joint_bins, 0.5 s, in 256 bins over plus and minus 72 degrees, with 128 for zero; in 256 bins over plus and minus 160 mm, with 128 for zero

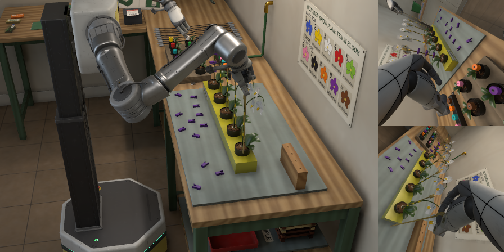R joints 13 79 17 105 107 -84 -60, 538 -526 375, 33 -10 -94, 26 97 -1, 0, tips 18 40 122, 20 62 124, 7 48 68, -11 47 60. L joints 22 109 -47 138 103 -15 -67, 462 377 221, 50 4 -87, -8 100 0, 13, tips 16 -30 123, 18 -71 124, 7 -47 80, -11 -44 71. Torso joints 812. Base. Camera 132 -1901 1163, 12 83 -54, 99 -16 -2

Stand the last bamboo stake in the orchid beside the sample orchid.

134 127 115 167 116 144 167 0 128 128 128 128 128 128 128 128 128 128 128 128 128 128 128 128 128 128 128 31 128 128 128 128 128 128 128 128 128 128 128 128 128 128 128 128
